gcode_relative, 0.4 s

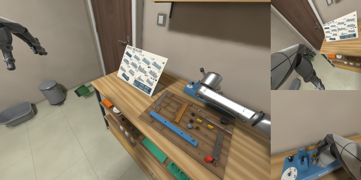R 757 -455 86, 53 6 -85, 16 -99 3, 4, tips 16 36 135, 17 64 136, 7 49 68, -11 46 60. L 472 399 414, 0 0 -100, -100 0 0, 104, tips 9 10 133, 25 -112 135, 6 -113 135, -11 -113 131. Base. Camera 138 5 569, 76 5 -65, 6 -100 0

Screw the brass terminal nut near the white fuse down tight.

T1 G91 G1 X-0.9 Y2.6 Z0.4 A-0.1 B-0.1 C-14.1 S0.0
T2 G91 G1 X0.4 Y0.7 Z-0.3
M100 (base) -0.1 0.0 0.0
